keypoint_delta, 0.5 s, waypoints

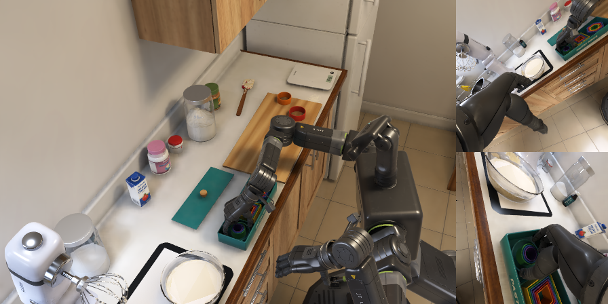R -47 1292 975, 0 100 0, -94 0 -34, 48, tips 15 3 125, 15 90 125, 7 44 74, -10 39 65, -22 39 59. L 132 1048 639, 0 100 0, 90 0 -43, 96, tips 15 12 123, 21 -106 124, 4 -106 125, -13 -107 122, -28 -104 102. Base. Camera 1331, -4 69 73, 100 6 0

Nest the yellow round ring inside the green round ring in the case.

R519438536499499499499499500t500499500i500500500m500500500r500501501l500500500 L500500500500500499500500499 B500500500
